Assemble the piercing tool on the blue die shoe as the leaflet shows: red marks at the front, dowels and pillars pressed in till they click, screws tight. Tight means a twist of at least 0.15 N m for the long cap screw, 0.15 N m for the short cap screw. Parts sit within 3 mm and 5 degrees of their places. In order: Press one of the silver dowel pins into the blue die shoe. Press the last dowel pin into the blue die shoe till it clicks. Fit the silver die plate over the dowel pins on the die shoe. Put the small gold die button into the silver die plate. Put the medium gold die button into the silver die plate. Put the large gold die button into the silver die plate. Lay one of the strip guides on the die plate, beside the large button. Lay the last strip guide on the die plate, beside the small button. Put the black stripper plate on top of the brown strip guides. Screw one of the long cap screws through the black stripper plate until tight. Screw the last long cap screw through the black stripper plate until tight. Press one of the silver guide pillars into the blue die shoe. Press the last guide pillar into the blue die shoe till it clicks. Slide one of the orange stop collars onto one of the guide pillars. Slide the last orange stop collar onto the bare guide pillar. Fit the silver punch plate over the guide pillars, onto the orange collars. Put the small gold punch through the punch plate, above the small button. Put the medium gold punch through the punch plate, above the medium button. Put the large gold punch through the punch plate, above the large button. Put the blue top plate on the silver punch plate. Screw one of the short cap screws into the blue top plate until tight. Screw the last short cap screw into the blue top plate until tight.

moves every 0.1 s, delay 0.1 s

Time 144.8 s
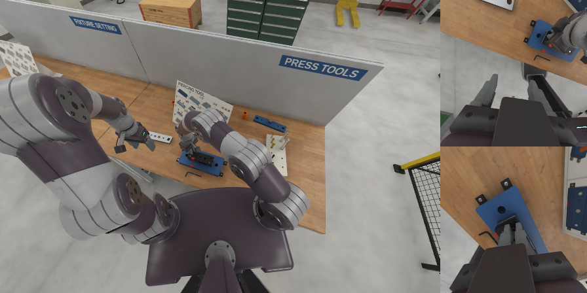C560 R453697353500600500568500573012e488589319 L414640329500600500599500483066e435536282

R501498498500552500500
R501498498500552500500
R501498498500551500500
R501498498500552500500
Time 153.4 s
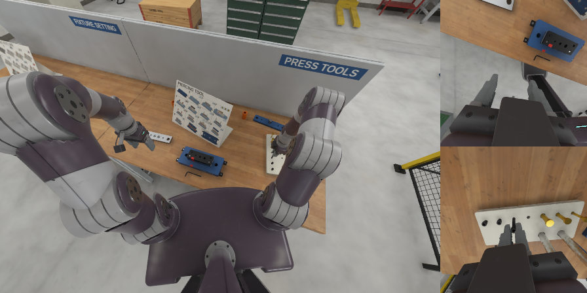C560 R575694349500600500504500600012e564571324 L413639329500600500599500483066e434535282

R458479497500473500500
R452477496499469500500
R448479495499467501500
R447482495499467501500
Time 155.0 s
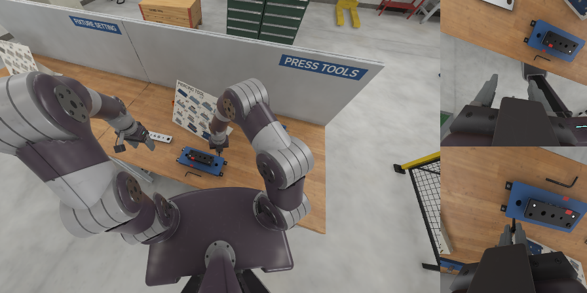C560 R492680344502600500402502483012e509562315 L413639329500600500599500483066e435535282

R481499499500488502500
R493499499
R499499499500499501500
hold
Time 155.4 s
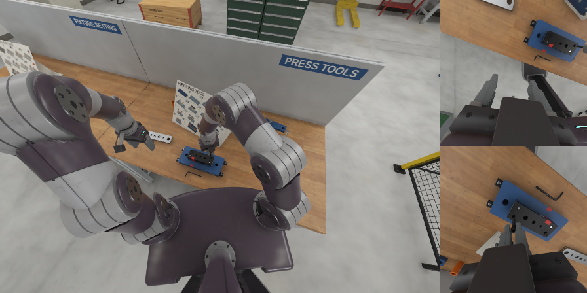C560 R482680343500600500407501464012e505563313 L413639329500600500599500483066e435535282

hold
hold
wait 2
R502500499
hold
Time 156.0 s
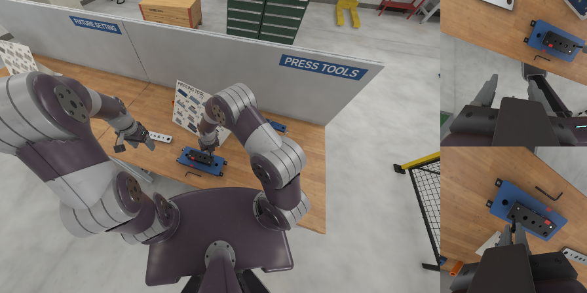C560 R482680343500600500407500463012e504563313 L413639329500600500599500483066e435535282

hold
hold
R501504499
R501510500
R501511500
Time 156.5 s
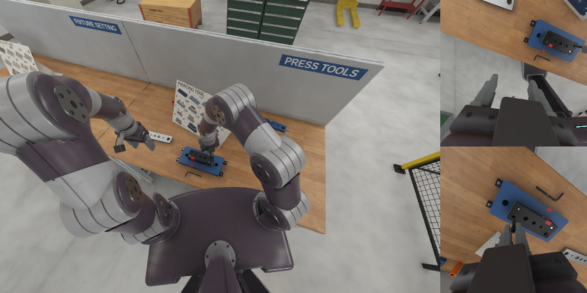C560 R482682343501600500407501463012e504565314 L413639329500600500599500483066e435535282

R501510499500500500500
R501514499
R501519499
R501520499
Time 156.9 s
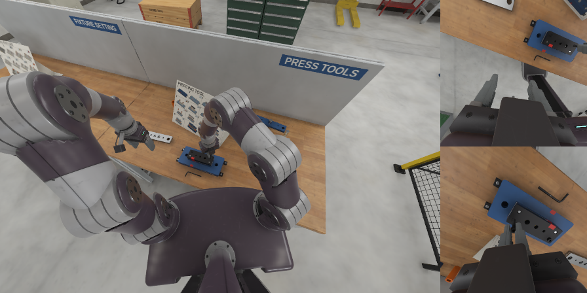C560 R482688343501600500407501463012e503568316 L413639329500600500599500483066e435535282

R501519499
R501515499
R501509499
R501503499
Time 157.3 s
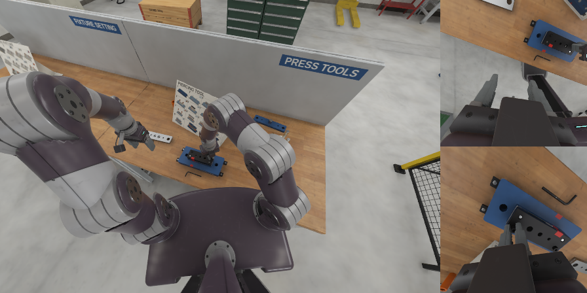C560 R482696343501600500407501463012e501575318 L413639329500600500599500483066e435535282

hold
hold
hold
R501501499500523500500
R501501499500546500500
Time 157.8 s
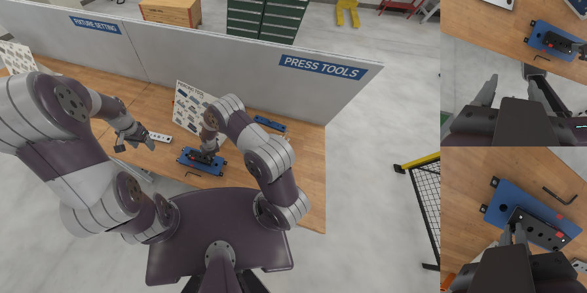C560 R482696344501600500407501463012e500575319 L413639329500600500599500483066e435535282

R501501499500555500500
R501501499500555500500
R501501499501556500500
R501501499501557500500
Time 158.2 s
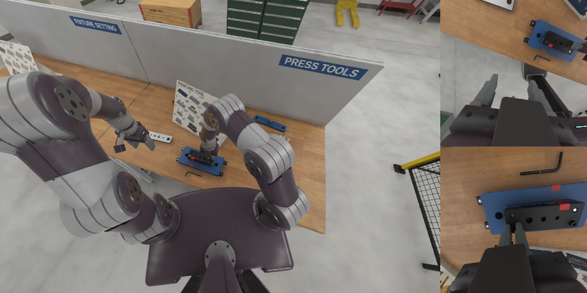C560 R482696344501600500406501535012e501575319 L413639329500600500599500483066e435535282

R501501499500556501500
R501501499500556501500
R501501499500556500500
R501501499500557500500
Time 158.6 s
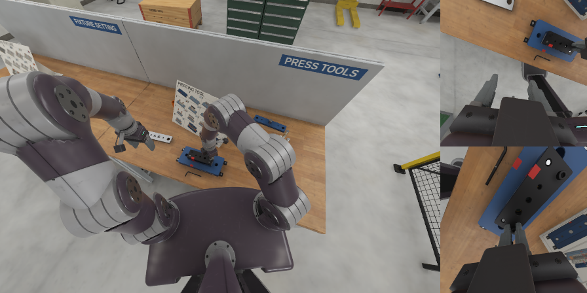C560 R482696344500600500462500592012e501575319 L413639329500600500599500483066e435535282

R501501499501557500500
R501501499501556500500
R501501499500556500500
R501501499500557501500
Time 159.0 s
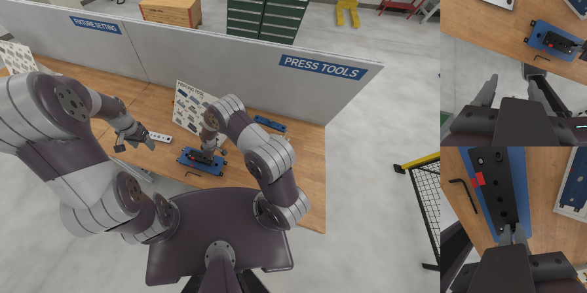C560 R482696344501600500542500591012e501576319 L413639329500600500599500483066e435535282

R501501499501557500500
R501501499500556500500
R501501499500556501500
R501501499501556501500
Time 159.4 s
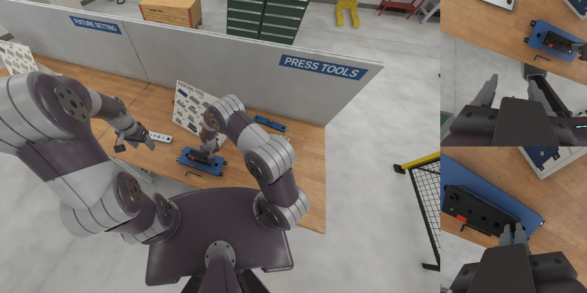C560 R482696344501600500595499530012e501576319 L413639329500600500599500483066e435535282

R501501499501557500500
R501500499500556500500
R501500499500556501500
R501500499500556501500
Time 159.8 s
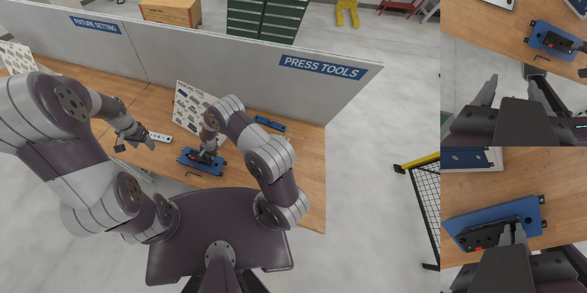C560 R482696344501600500587499450012e501576319 L413639329500600500599500483066e435535282

R501500499501557500500
R501500499501557500500
R501500499500556500500
R501500499500556501500
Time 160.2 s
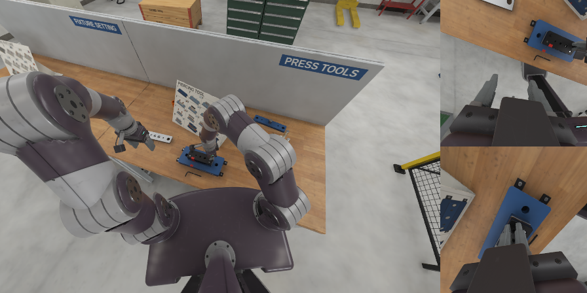C560 R482696343501600500522500402012e501576319 L413639329500600500599500483066e435535282

R501500499501556501500
R501500499501552500500
R501500499500532500500
R501500499500512500500
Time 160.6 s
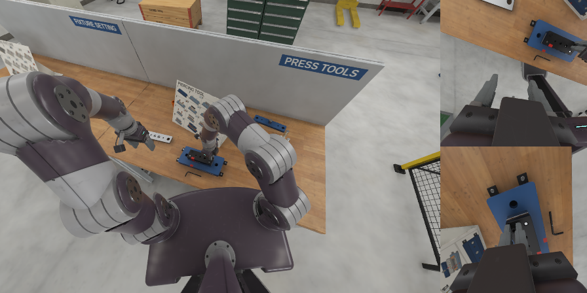C560 R482696343500600500444500417012e501576318 L413639329500600500599500483066e435535282

hold
hold
R501500499500500500510
R501500499500500500508
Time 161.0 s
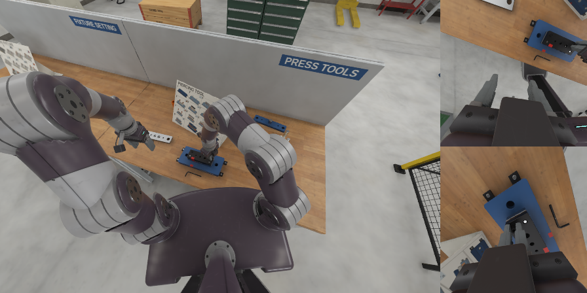C560 R482696343500600500436500423012e501576319 L413639329500600500599500483066e435535282

hold
hold
R501499499500498500500
R501497499500492500500
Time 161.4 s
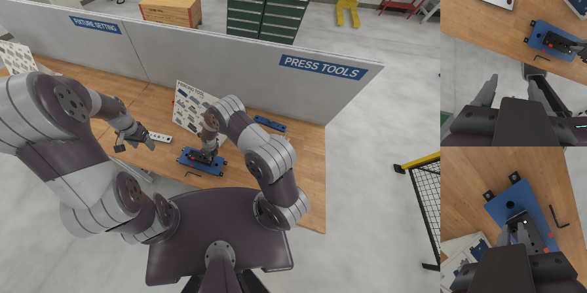C560 R482696343500600500436500424020e501576318 L413639329500600500599500483066e435535282

R501495499500483500500
R501496499500467500500
R501498499500453500500
R500499500500446500500
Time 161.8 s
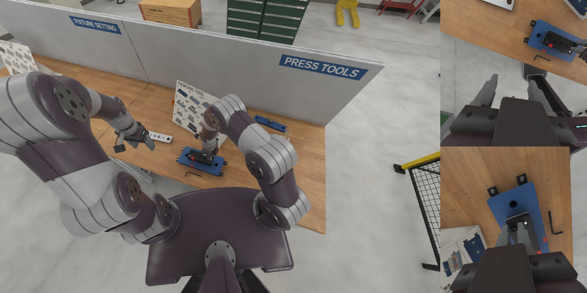C560 R482695343501600500459500409020e501575318 L413639329500600500599500483066e435535282

R500499500500446500500
R501500499500445500500
R501500499500445500500
R501499499499446500500
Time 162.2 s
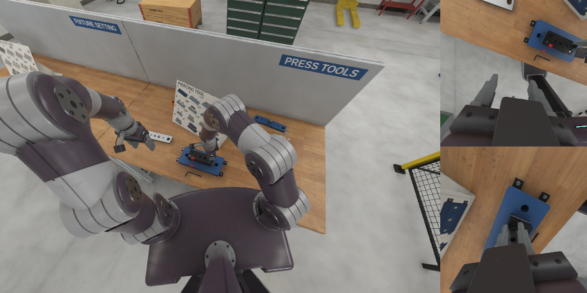C560 R482695343501600500537500407020e501575318 L413639329500600500599500483066e435535282

R501499499499446500500
R501499499500445500500
R501499499500445500500
R501499499500445500500
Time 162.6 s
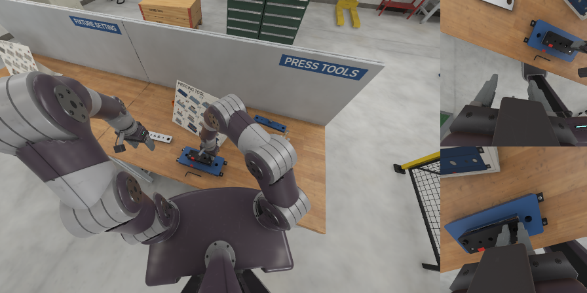C560 R482695343501600500593499462020e501575318 L413639329500600500599500483066e435535282

R501499499499446500500
R501499500499445500500
R501499500500445500500
R501500499500445500500
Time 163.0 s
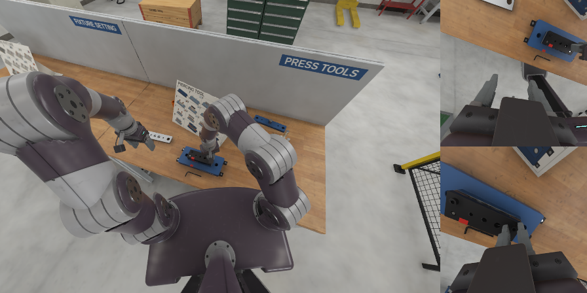C560 R482695343501600499591500541020e501575318 L413639329500600500599500483066e435535282

R501500499500446500500
R501499499500446500500
R501499499500445500500
R501499499500445500500
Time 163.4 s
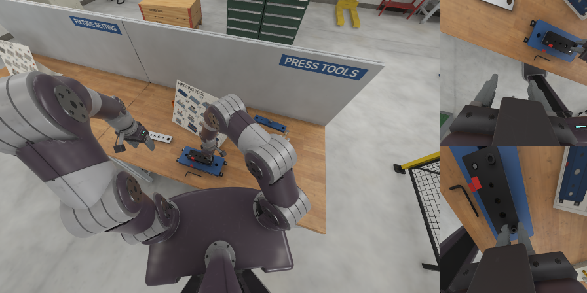C560 R482695343501600500532500595020e501575318 L413639329500600500599500483066e435535282

R501499499500445500500
R501499499500446500500
R501499499500446500500
R501499499500445500500
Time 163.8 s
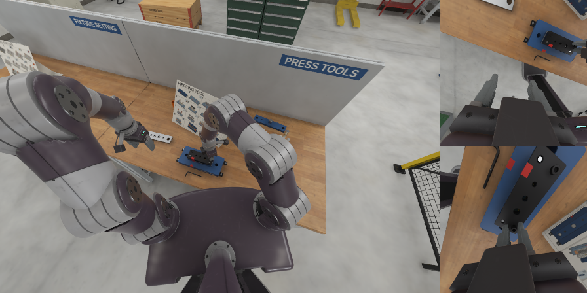C560 R482695343501600500454501589020e501575318 L413639329500600500599500483066e435535282

R501499500500445500500
R501500500500445500500
R501500499500445500500
R501499499500446500500
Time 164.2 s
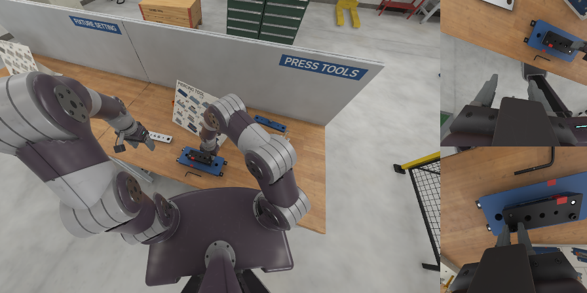C560 R482695343501600500404501527020e501575318 L413639329500600500599500483066e435535282

R501499499500450500500
R501499499500467500500
hold
hold
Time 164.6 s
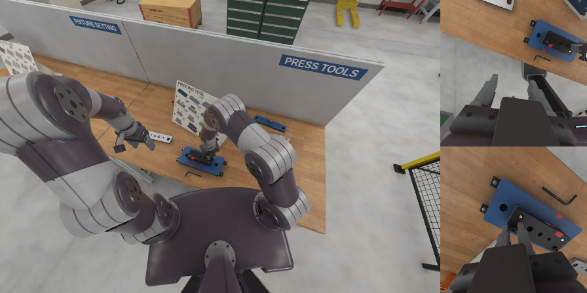C560 R482695343501600500408501460020e501575318 L413639329500600500599500483066e435535282

R501499499500501501481
hold
R501499499500500500500
hold
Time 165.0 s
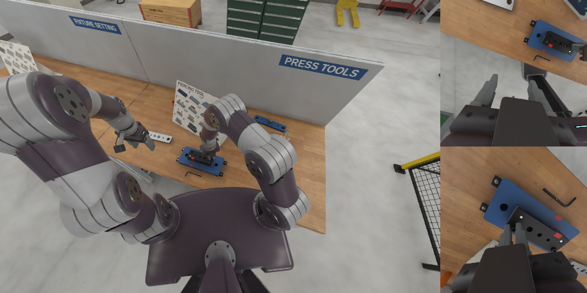C560 R482695343500600500409500459012e501575318 L413639329500600500599500483066e435535282

R501499499500504500500
R501499499500523500500
R501499499500544500500
R501499499500554500500
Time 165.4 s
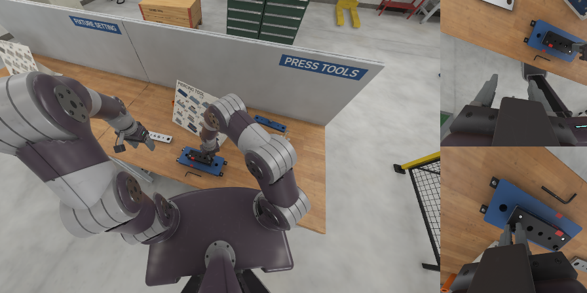C560 R482695343500600500404500472012e501575318 L413639329500600500599500483066e435535282

R501499499500556500500
R501499499500556500500
R501499499500556500500
R501499499500556500500
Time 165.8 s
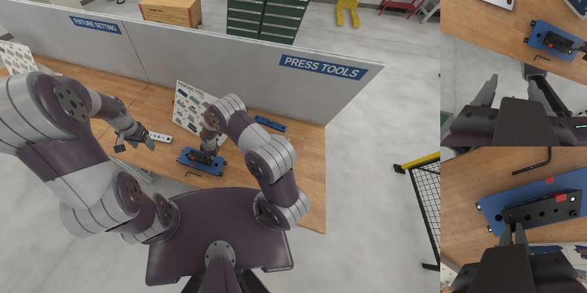C560 R482695343500600500414500551012e501575318 L413639329500600500599500483066e435535282

R501499499500556500500
R501499499501556500500
R501499499501556500500
R501499499500556500500
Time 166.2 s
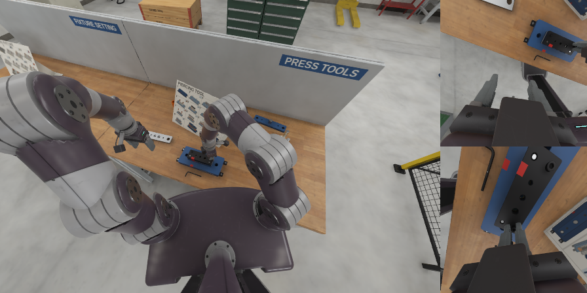C560 R482695343500600500479500598012e501575318 L413639329500600500599500483066e435535282

R501499499500556500500
R501499499500556500500
R501499499500556500500
R501499499501556500500
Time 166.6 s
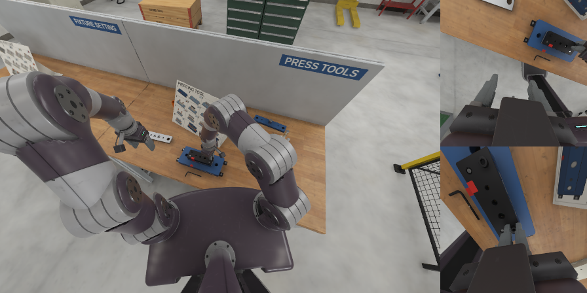C560 R482695343501600500559500581012e501575318 L413639329500600500599500483066e435535282

R501499499501556500500
R501499499501556500500
R501499499500556500500
R501499499500556500500
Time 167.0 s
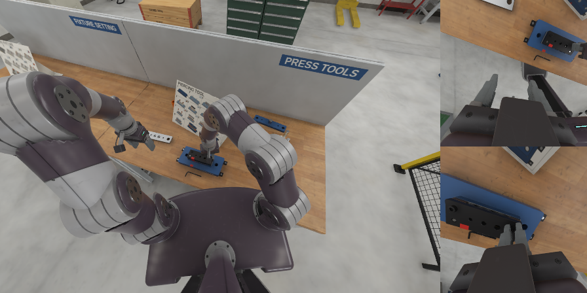C560 R482695343501600500599499511012e501575318 L413639329500600500599500483066e435535282

R501499499501556500500
R501499499501555500500
R501499499500555501500
R501499499500556501500
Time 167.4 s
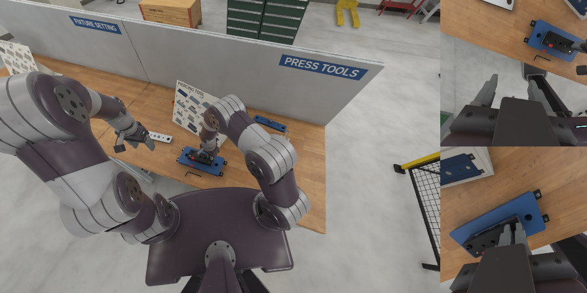C560 R482695343501600500575499434012e501575318 L413639329500600500599500483066e435535282

R501498499501557500500
R501498499501557500500
R501498499501556500500
R501498499500556500500
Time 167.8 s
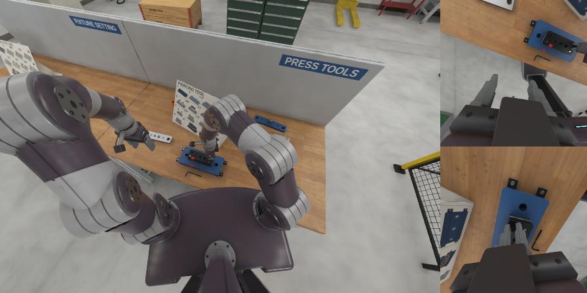C560 R482695343501600500501500400012e501575318 L413639329500600500599500483066e435535282

R501498499500552500500
R501498499501533500500
hold
hold
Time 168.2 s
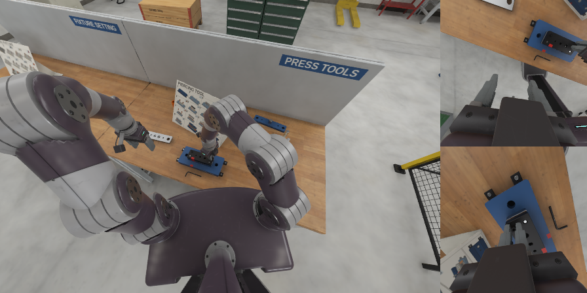C560 R482695343501600500437500422012e501575318 L413639329500600500599500483066e435535282

R501498499500500500500
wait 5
R501497499
hold
hold
R501497499500500500510
R501497499500500500508
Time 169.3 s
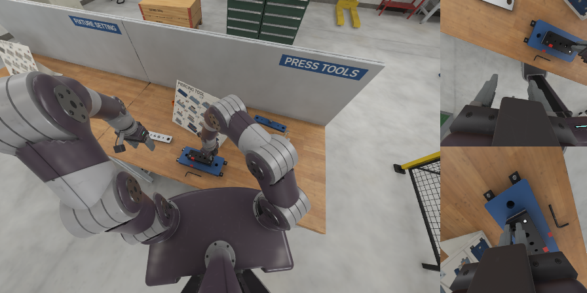C560 R482695343501600500436500423013e501575318 L413639329500600500599500483066e435535282

hold
hold
R501500499500496500500
R501500499500488500500
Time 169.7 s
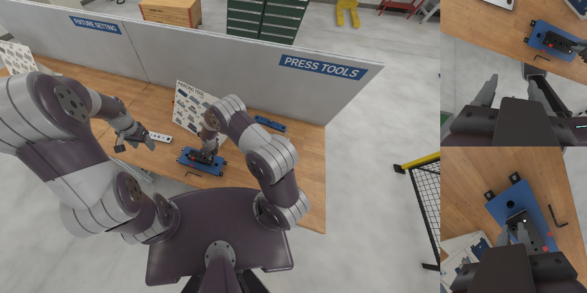C560 R482695343501600500436500423020e501575318 L413639329500600500599500483066e435535282

R501500499500475500500
R501500499500459500500
R501500499500449500500
R501499499500446500500
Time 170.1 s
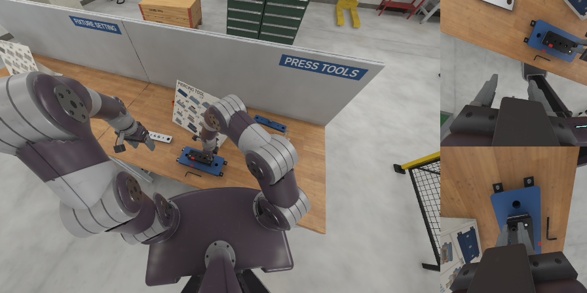C560 R482695343501600500477500403020e501575318 L413639329500600500599500483066e435535282

R501499499500446500500
R501499499500445500500
R501499499499445500500
R501499499499445500500
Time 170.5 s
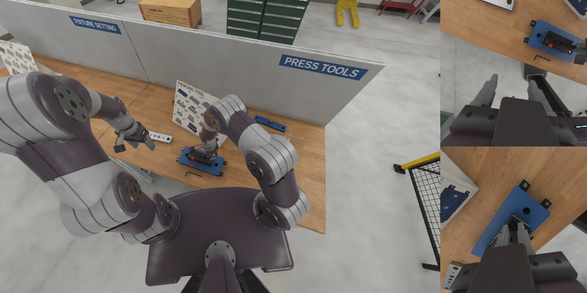C560 R482695343501600500555500416020e501575318 L413639329500600500599500483066e435535282

R501499499500446500500
R501499499500446500500
R501499499500445500500
R501500499499445500500
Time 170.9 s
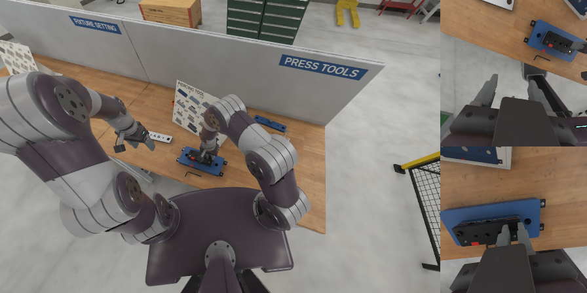C560 R482695343501600500598499482020e501575318 L413639329500600500599500483066e435535282

R501500499499445500500
R501499500500446500500
R501499499500445500500
R501499499500446500500
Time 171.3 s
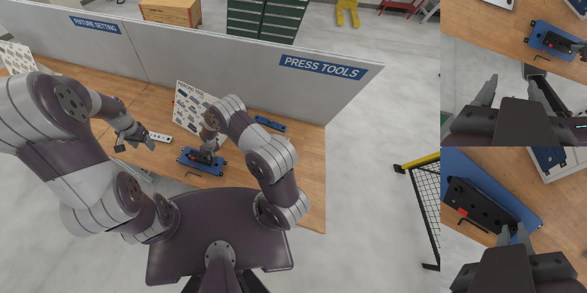C560 R482695343500600500580500559020e501575318 L413639329500600500599500483066e435535282

R501499499500446500500
R501499499500445500500
R501499499500445500500
R501499499500445500500
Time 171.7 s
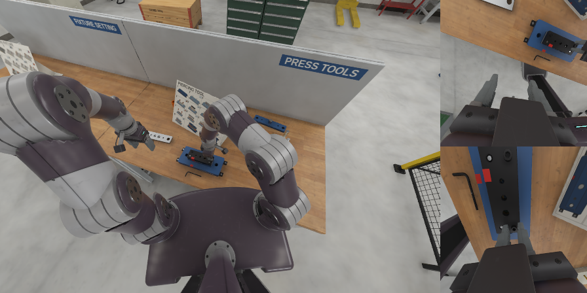C560 R482695343500600500513500599020e501575318 L413639329500600500599500483066e435535282

R501499499500445500500
R501499499500445500500
R501499499500445500500
R501500499500446500500
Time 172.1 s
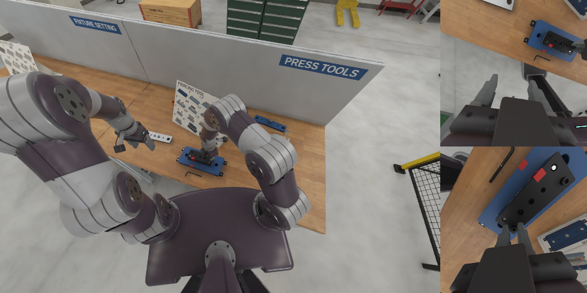C560 R482695343501600500436501577020e501575318 L413639329500600500599500483066e435535282

R501500500500446500500
R501499500500445500500
R501499499500445500500
R501499499500446500500
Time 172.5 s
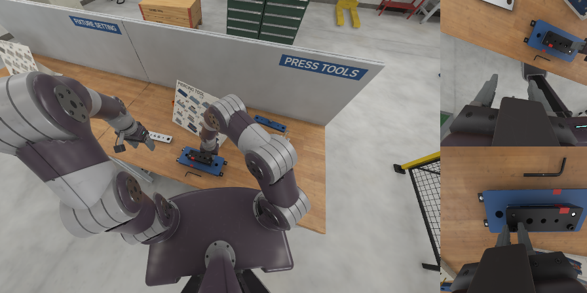C560 R482695343501600500400501507020e501575318 L413639329500600500599500483066e435535282

R501499499500458500500
R501499499500479500500
R501499499500494501500
hold
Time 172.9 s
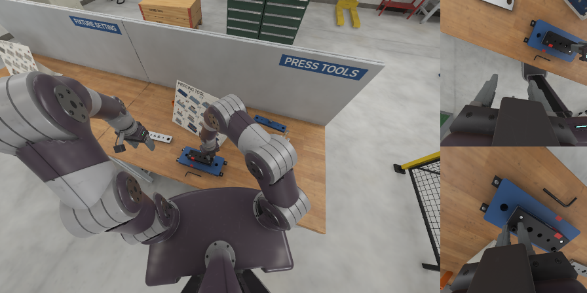C560 R482695343501600500409501459020e501575318 L413639329500600500599500483066e435535282

R501499499500500500480
hold
hold
hold
R500499499500513500500
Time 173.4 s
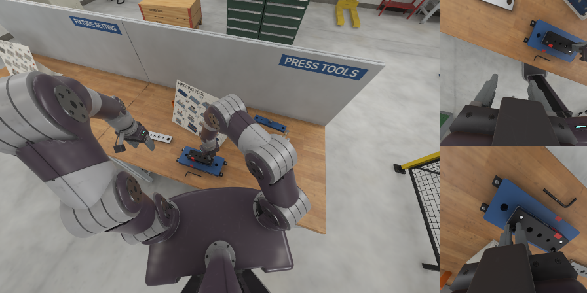C560 R482695343501600500409500459011e501575318 L413639329500600500599500483066e435535282

R500499499500535500500
R501499499501551500500
R501499499501556500500
R501499499500556500500
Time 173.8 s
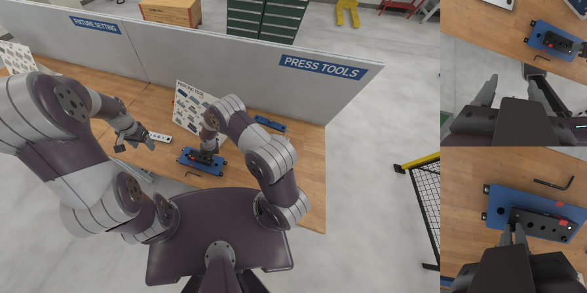C560 R482695343501600500400501501011e501575318 L413639329500600500599500483066e435535282

R501499499500556500500
R501499499500557500500
R501499499500556500500
R501499499501556500500
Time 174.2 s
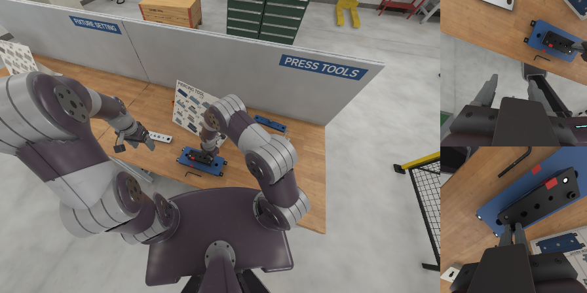C560 R482695343501600500434501575011e501575318 L413639329500600500599500483066e435535282

R501499499501557500500
R501499499500556501500
R501499499500556501500
R501499499500556500500
